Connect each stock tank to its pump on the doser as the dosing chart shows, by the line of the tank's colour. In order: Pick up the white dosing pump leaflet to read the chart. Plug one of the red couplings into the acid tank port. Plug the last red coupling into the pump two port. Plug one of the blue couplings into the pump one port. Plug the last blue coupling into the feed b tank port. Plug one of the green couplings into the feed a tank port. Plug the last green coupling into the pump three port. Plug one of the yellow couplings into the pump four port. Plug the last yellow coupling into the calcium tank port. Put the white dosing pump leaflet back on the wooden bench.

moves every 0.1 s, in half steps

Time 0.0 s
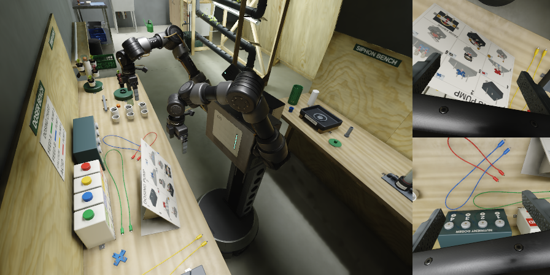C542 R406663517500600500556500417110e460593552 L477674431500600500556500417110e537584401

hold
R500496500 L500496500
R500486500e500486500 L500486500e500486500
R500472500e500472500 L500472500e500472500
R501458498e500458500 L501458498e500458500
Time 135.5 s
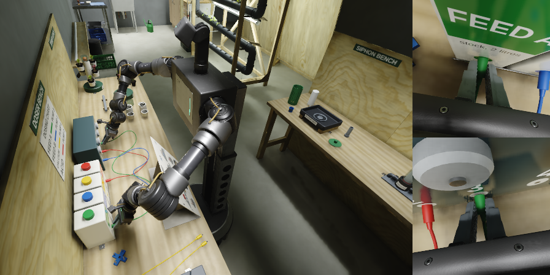C542 R343755513447581475458500591013e385652576 L406755372447581476459500591013e471656346

R491498495499500502508
hold
hold
hold
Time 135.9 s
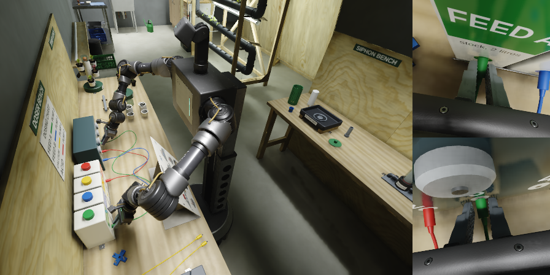C542 R342755512447581475458501591021e385652576 L406755372447581476459500591013e471656346

hold
R503500500
R504502501
R504502501
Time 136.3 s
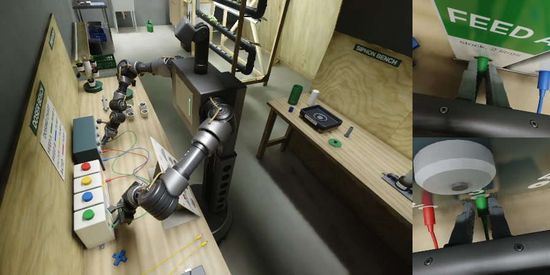C542 R342755513447581475458500591021e385652576 L406755372447581476459500591013e471656346

R505502504501500498500
R503500503
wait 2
R500500500500500500479
hold
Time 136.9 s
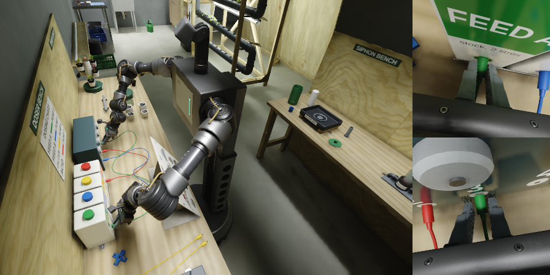C542 R343755513447581475458500591021e385652576 L406755372447581476459500591013e471656346

hold
hold
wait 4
R498500499
R494500498
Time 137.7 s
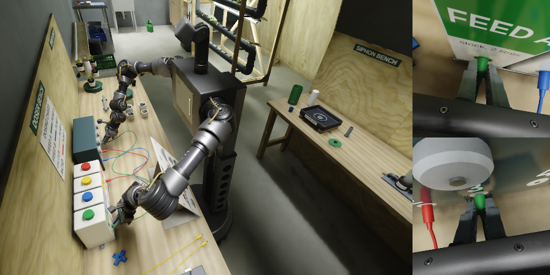C542 R343755513447581475458500591013e385652576 L406755372447581476459500591013e471656346

R490498494499500502500e495496491
R484496491497500503500
R476494488498500506500
R472492487
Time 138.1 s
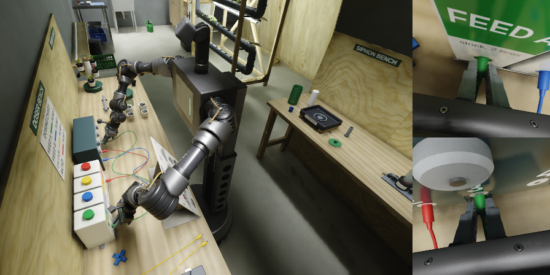C542 R343755513447581475458500591013e385652575 L406755372447581476459500591013e471656347

R469492487
R468492486496502507500
R470492486 L496498499
R475494487
R479496490495502506500
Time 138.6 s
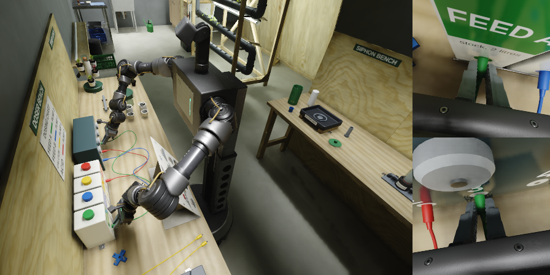C542 R343755513448582476458500591013e384652575 L406755372447581476459500591013e470656347

R485498493496502505500
R490498494497502503500
R493500496
R493500496 L497498497
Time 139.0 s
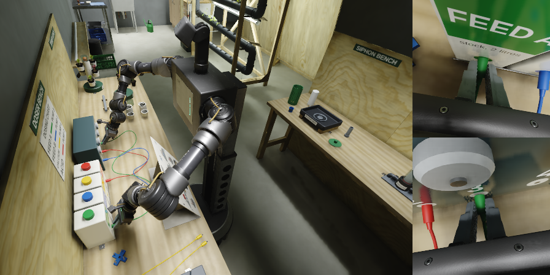C542 R343755513447581476458500591013e384652575 L406755372447581476459500591013e471656346

R493500496499500502500 L497498497
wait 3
R491500495 L496498499
R488498493 L497498497
R482496490497500503500
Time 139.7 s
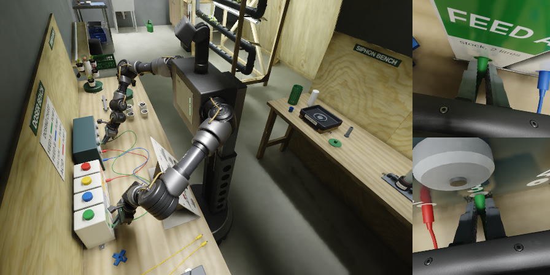C542 R343755513447581476458500591013e385652575 L406755372447581476459500591013e471656347

R476494488
R472494487495502506500
R468492486496502507500
R468492486
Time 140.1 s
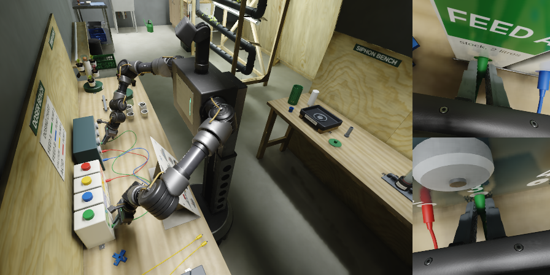C542 R343755513448582475458500591013e385652575 L406755372447581476459500591013e470656347

R466492485 L496498499
R466492485495502509500
hold
hold
hold
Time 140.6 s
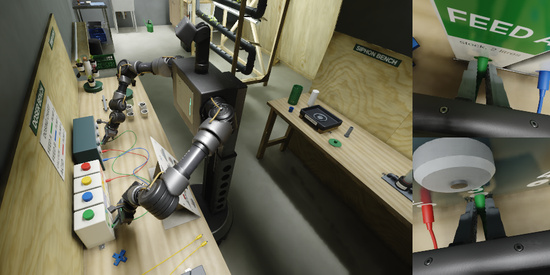C542 R343755513448582476457500590013e384652575 L406755372447581476459500591013e470656347

hold
R467492483
R467492483494502510500
R466492485494504510500 L496498499
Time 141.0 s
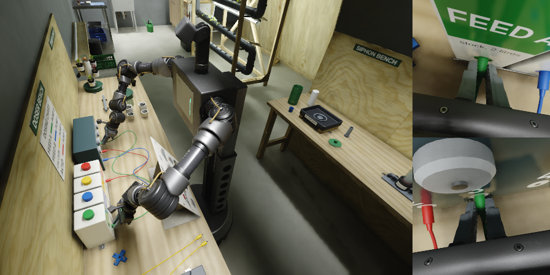C542 R343755513447581476458500591013e384652575 L406755372447581476459500591013e471656347

R464492483494504510500
hold
R463490485494502510500
hold
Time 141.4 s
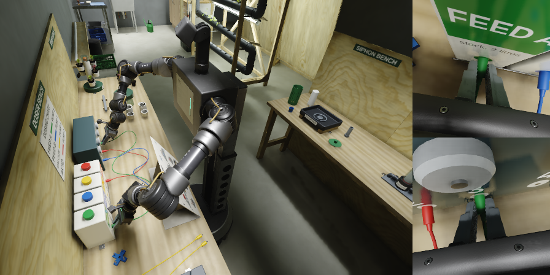C542 R343755513447581475458500591013e384652575 L406755372447581476459500591013e470656347

R466492485
R472492487496502507500
R478494489496502505500
R485496493497502503500
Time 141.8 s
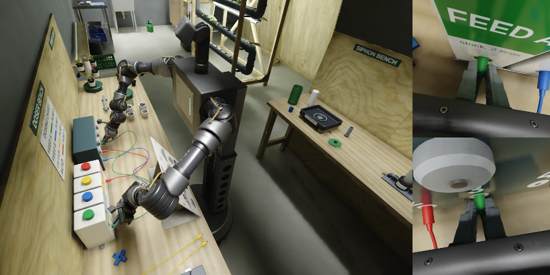C542 R343755513447581475458500591013e385652575 L406755372447581476459500591013e471656347

R491496495499500502500
R493498496
R495498496500500500500
R495498496 L497498497
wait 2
R498498499 L498498499
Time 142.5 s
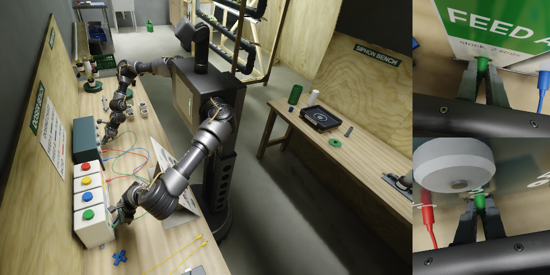C542 R343755513447581476458500591013e385652576 L406755372447581476459500591013e471656346

R502498501 L502498501
hold
hold
R503498500 L503498500
hold
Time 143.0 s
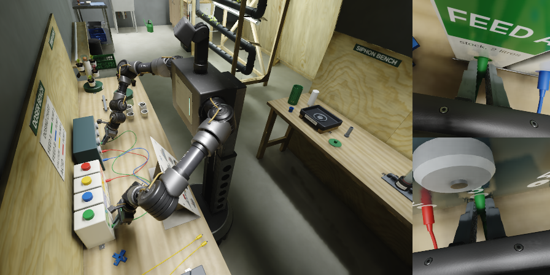C542 R343755513447581476458500591013e385652576 L406755372447581476459500591013e471656346

R503498500500500500516 L503498500499500502516
hold
hold
hold
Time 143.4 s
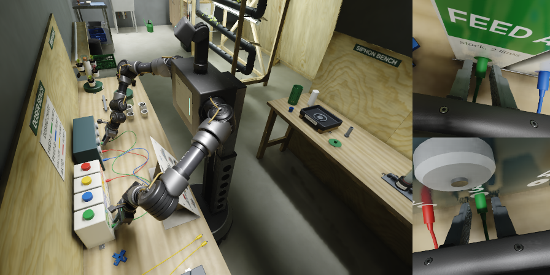C542 R343755513447581476458500591029e385652576 L406755372446581475459500591029e471656346

hold
hold
R500496500 L502498501
R504490501 L503490503
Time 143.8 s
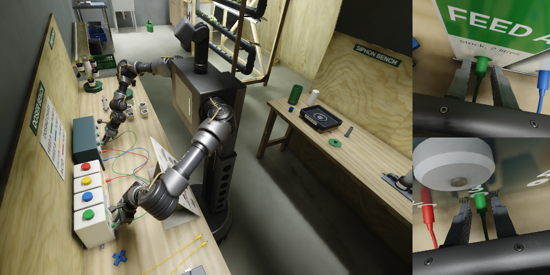C542 R343755513447581476458500591029e385652576 L406755372446580475459500591029e471656346

R509478505 L506476502
R515464507e502474520 L510462503e502474488
R521444510e504462529 L513442506501500498500e503460484
R524422509e508452538 L515422507e504450483
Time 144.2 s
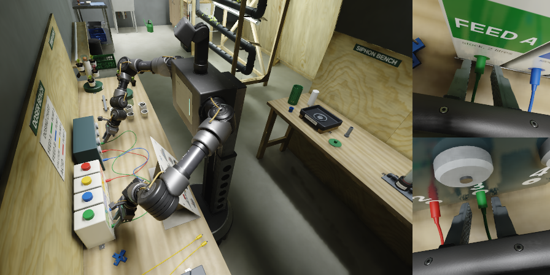C542 R346748514447581475458500591029e385648580 L408749373446581476459500591029e472651344

R525402511e512442544 L515400507e505440481
R522388508e512436542 L515386507e500428484
R519378505e512432536 L513376506e492414491
R514372502e508428525 L513370503e490402497
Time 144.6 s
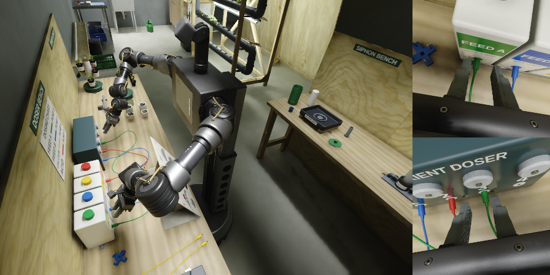C542 R350728515447581475458500591029e388636588 L411728375446581476459499591029e472638341

R513372490501500498500 L513368497501500496500
R515378473501500496500 L513368490502498494500
R518388450502500494500 L513372482502498491500
R519398430504500493500e458416413 L512376476503498490500
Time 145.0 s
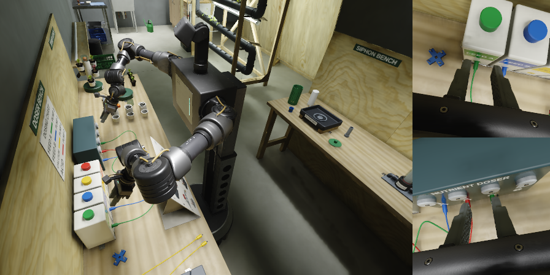C542 R353705511448582475458501591029e387623586 L413703374448582477459499591029e474618340

R521408416508500491500 L510388472505498488500
R523416404506500490500 L510408472506496487500
R522424406506500490500 L508432478e530440499
R518438419505500491500 L504454485502498494500e520452504
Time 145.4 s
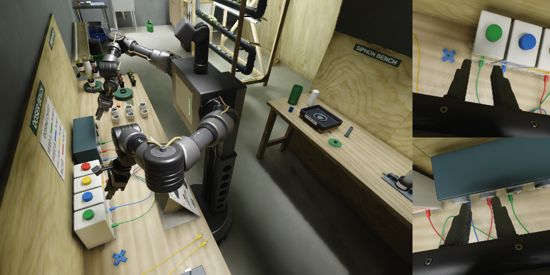C542 R357688494453586478457500590029e379607566 L415684369455587479457500590029e481604338

R513454441 L502474494501500496500e513466503
R509470461501498496500
R505482478
hold
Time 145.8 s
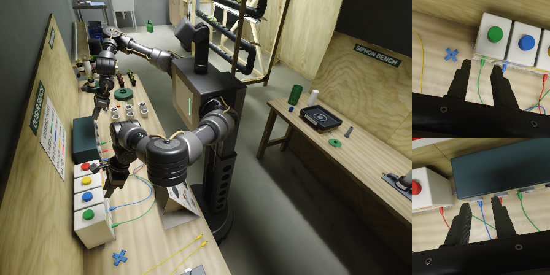C542 R359681485456587479457500590029e379600556 L415681368456588479457500590029e482600339

hold
hold
R500498500 B500500501
B497500507
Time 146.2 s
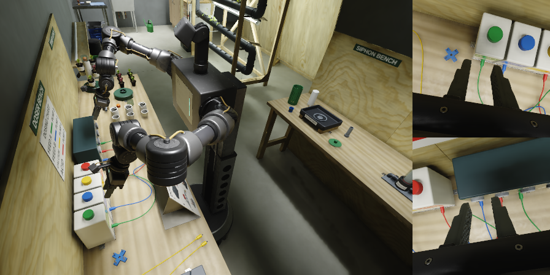C542 R359681485456587479457500590029e379600555 L415681368456588479457500590029e482600339

B493500517
B488500530
R507498495 L507498498 B483499541
R507496495502500501500 B479499551
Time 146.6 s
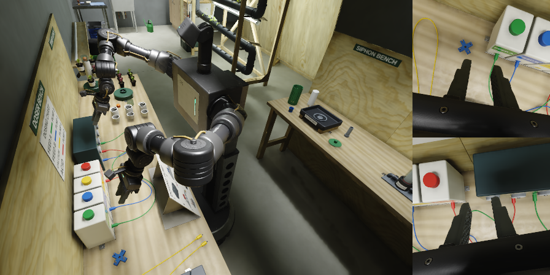C542 R365681471459587474447501585029e377600546 L433681361459588474447500585029e499600339

L507498498 B476499558
R503498500 B473499564
L502498501 B471498571
B470498576
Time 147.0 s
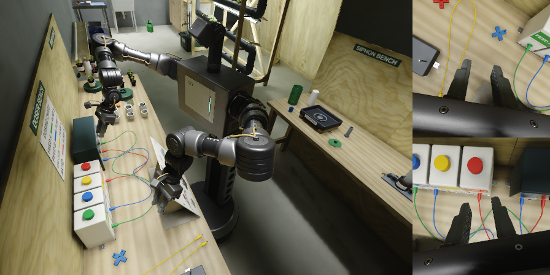C542 R381681447465587466431500572029e378600523 L471681353465588467431500572029e538600345

B470498577
R503498500 B471498574
B472498573
B474498567
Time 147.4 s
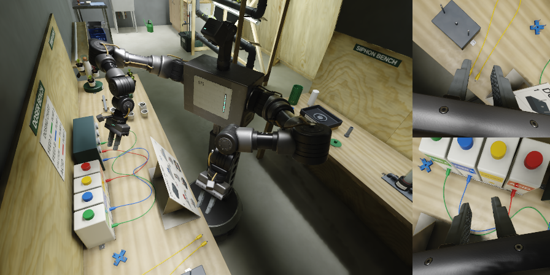C542 R404681426473587460417500555029e384600499 L513681354473588460417500555029e580600362

B477499559
B481499549
B485499540
R494502500 L496502499 B489499529
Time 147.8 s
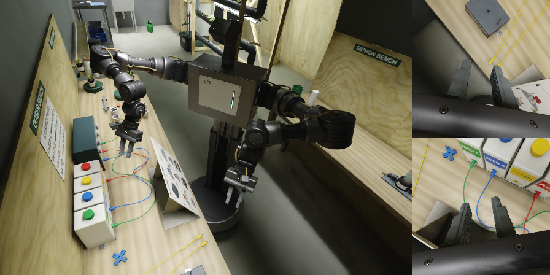C542 R420681416478587456410500544029e391599484 L537681360479587456410500544029e606600378

L496502499 B495500516
R493502502 L493500499 B503500507
R494502500 L493500499 B517500503
B532500503
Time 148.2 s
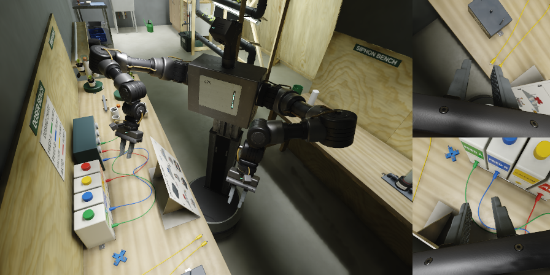C542 R419680414479587456410500543029e391600481 L536680358479587456410500543029e607600378

R496506492501500498500 B544500506
B546500506
B539500505
B524500504
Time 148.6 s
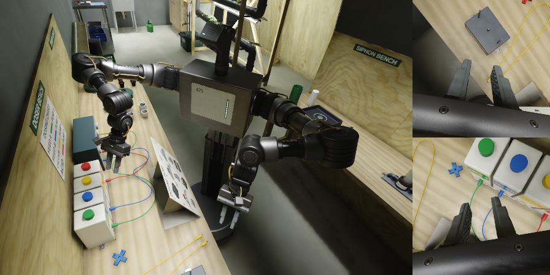C542 R411682394480588457409500543029e383600464 L528682339480588457410500543029e599600362

B510500507
B506500517
R510488522 B511501531
R508494506 L509496508 B518501548
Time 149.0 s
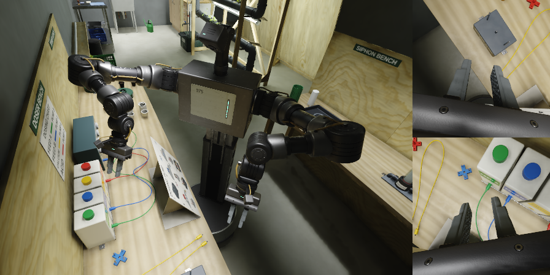C542 R417679387482587454407500536029e383599453 L538679340482587454407500536029e605599362

R501506483 B523502559
L496516473 B525502566
R498508480 L499510483 B525502564
B522502556
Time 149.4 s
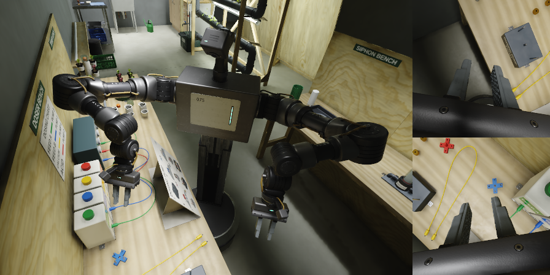C542 R435682354491588453402500519029e389600417 L562682330491588453402500519029e623600368

R506488518 B515501542
L501490517 B508501524
R495496512 L495494509
R489502501 L490498499
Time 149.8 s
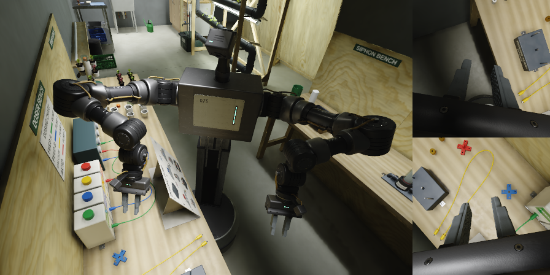C542 R443680348494587452401500512029e394599402 L572681332494587452401500513029e632600372

L491502495
R497502497
hold
hold
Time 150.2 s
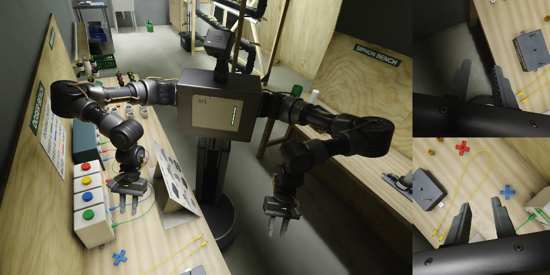C542 R442681348494588452401500513029e394600403 L571681331494588452401500513029e631600372

hold
hold
hold
hold
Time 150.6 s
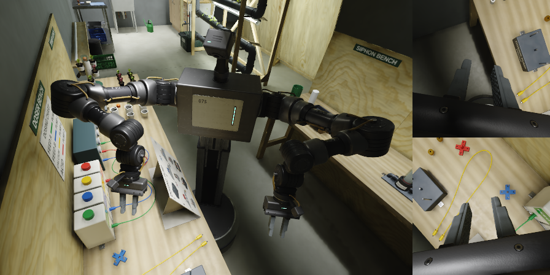C542 R442681348494588452401500513029e394600403 L571681331494588452401500513029e631600372

hold
R507504501500494500500 L499504502500494500500
R516510500500486500500 L494508500503486500500
R525522498497472500500 L487518500506474500500e444480479
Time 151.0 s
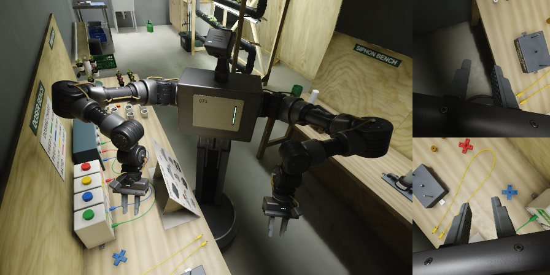C542 R444682348497587452400500507029e393601403 L570682332497588453400500507029e629600371

R537532497497460500500 L480526499510462501500e425474474
R551544496497444500500 L473534498513446500500e398474466
R564552496497432497500 L469540500514434502500e386486464
R572556498497424497500 L466546500516428503500e388504466
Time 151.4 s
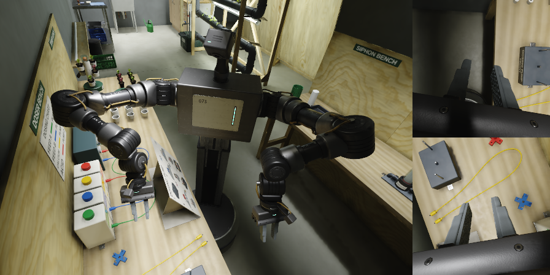C542 R454691347515587452405500469029e390609402 L565689331512592462404500471029e611595365

R577560499495420496500 L463550503516426506500e404528469
R578560500495418496500 L461550503515424510500e416528476
R578560500495420496500 L461552503514424512500e423524483
R577558502497420497500 L459548502512424513500
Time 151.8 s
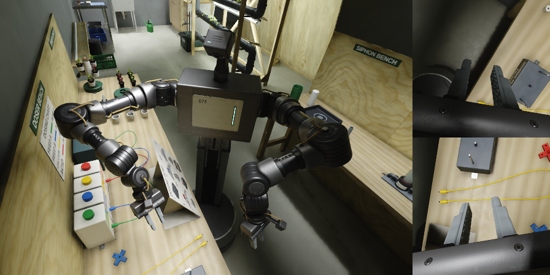C542 R469702347539585465433500425029e390621401 L557699332521596480431500428029e594600360

R574560505498420496500 L457548501511424515500
R574560505500418494500 L457546501508426515500
R573560506500418494500 L460546501506430515500
R573558506498420496500e581526440 L465538502504440514500
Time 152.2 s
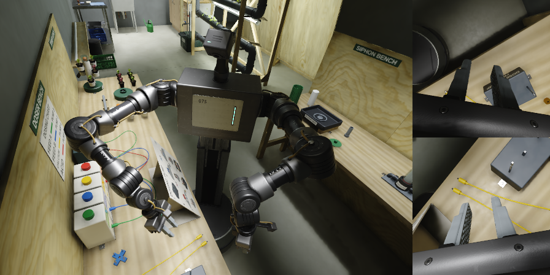C542 R483714348554584491482501402029e399629392 L549708332517598495472500404029e587610357

R569560508498420496500e596520442 L472530500501452511500
R569560508500420494500e614520439 L482520500501468508500
R565560507501424496500 L489512501500480506500
R557564506501430496500 L494506500
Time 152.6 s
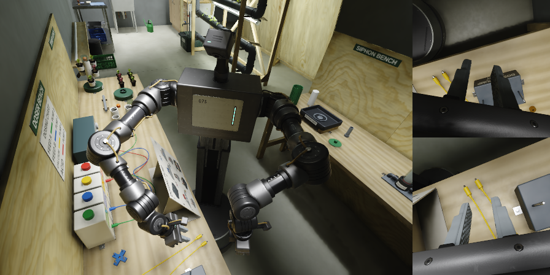C542 R496726349554582520533501406029e420634380 L545711332513599499493500400029e586616357

R547570506500440497500
R533576504500454497500
R524578502500468500500
R512574502500482500500
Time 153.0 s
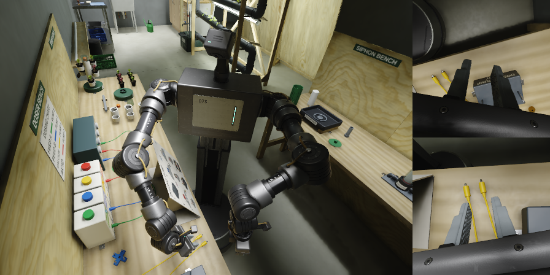C542 R502741350547581535559500419029e443642375 L546712332513599499493500400029e586616356

R504566501
R500550500
R500532500
R500514500
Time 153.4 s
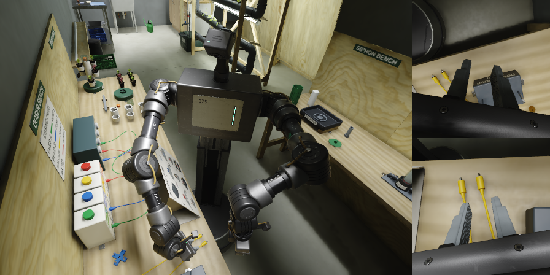C542 R502749350547581536560500420029e450651376 L545712332513599499493500400029e586616356

hold
hold
R505504504
R509512508
R517526514
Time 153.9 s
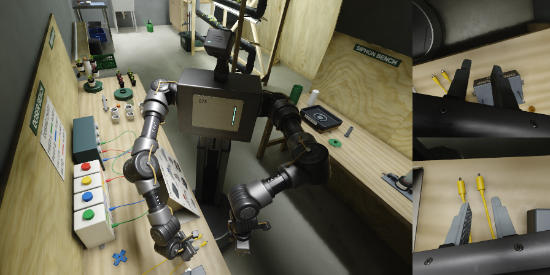C542 R503751350547581536560500420029e451652376 L545712332513599499493500400029e586616356

R526536519500502500500
R532548524
R533552525
R531550526
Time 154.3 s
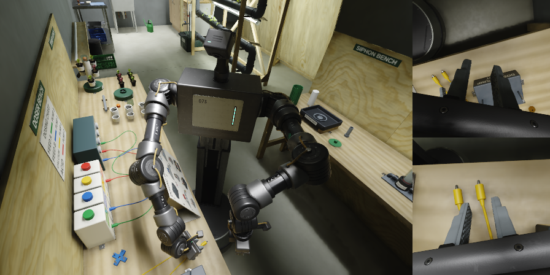C542 R509759354547581535560500420029e455659378 L546712332513599499493500400029e586616356

R527542520498502499500
R518530513
R511520509
R505510504
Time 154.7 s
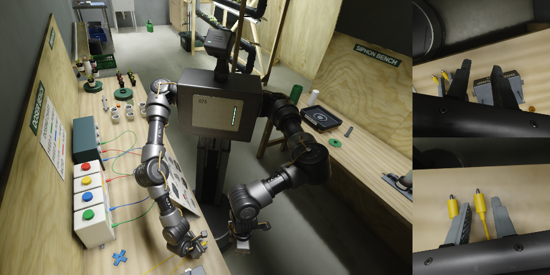C542 R513765357548581535559500419029e458664380 L545712332513599499493500400029e586616356

hold
hold
R500500500
R500500500500500500471
hold
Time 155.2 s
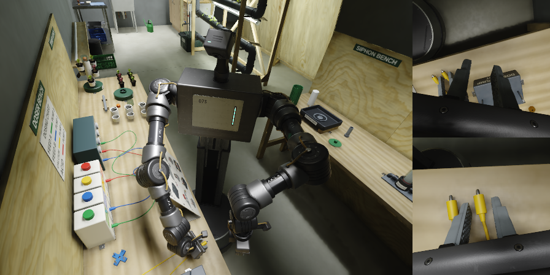C542 R513766357548581535559500419022e459665380 L545712332513599499493500400029e586616356

hold
hold
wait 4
R500492500
R500482500
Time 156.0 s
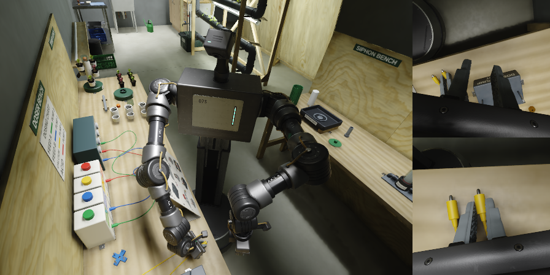C542 R513766358548581535559500419013e459664380 L545712332513599499493500400029e586616356

R500468500
R499454502
R496436499500502500500
R490424497499504502500
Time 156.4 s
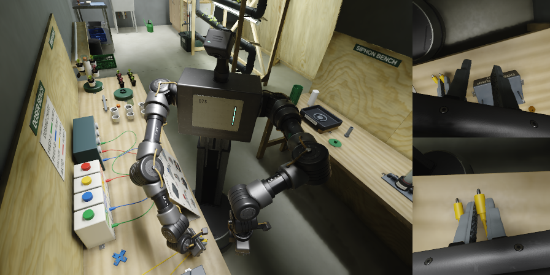C542 R513758357548581534558500419013e453657377 L546712332513599499493500400029e586616356

R482414493499508502500
R471410491499514504500 L499500502
R459408487499520504500 L492502506500496500500
R450406484498526506500 L481508513500492500500
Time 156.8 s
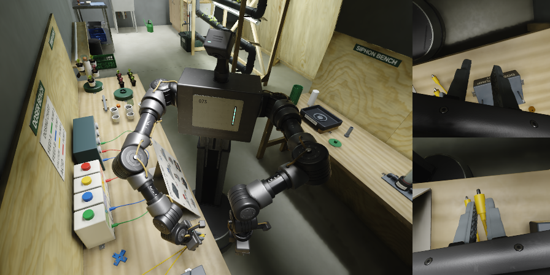C542 R508741356548583529551500414013e440643376 L545712332513599499494500400029e585616356

R443408481498528506500 L465516526500484503500e476498501
R440408481498530506500 L451522537499476504500e467500501
R439408480498530506500 L433530551499468507500
R439404480498530509500 L419538562499462507500
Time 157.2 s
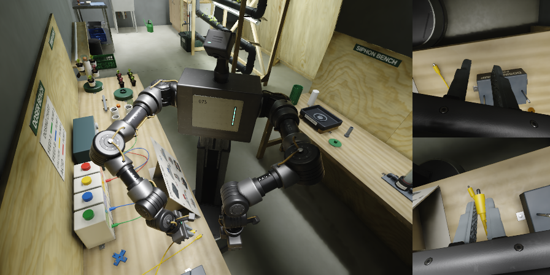C542 R496723352550585517533500406013e423630379 L536716339510599501509500400029e580618356

R439406480498530509500 L411542569499458507500
R439406480499530507500 L407544571498456509500
R439408480499530507500 L408546569498456509500
R437408481501530508500 L409548568498456509500e443552512
